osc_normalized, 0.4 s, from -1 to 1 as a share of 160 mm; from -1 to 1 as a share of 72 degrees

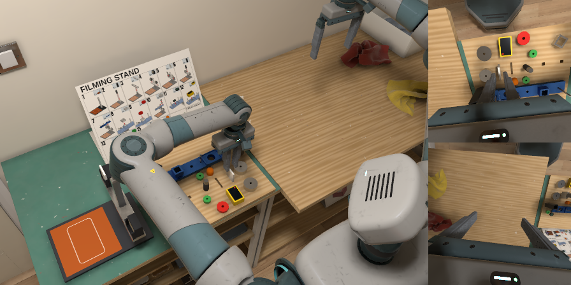R 683 -401 347, 0 0 -100, 0 100 0, 128. L 569 20 88, 0 0 -100, -9 100 0, 22. Camera -92 431 1123, 57 -30 -76, -44 -90 2

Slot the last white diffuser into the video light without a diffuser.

[0.000, 0.002, 0.001, 0.000, 0.000, 0.000, -1.00, 0.000, -0.004, -0.009, 0.002, 0.000, 0.001, 0.66]
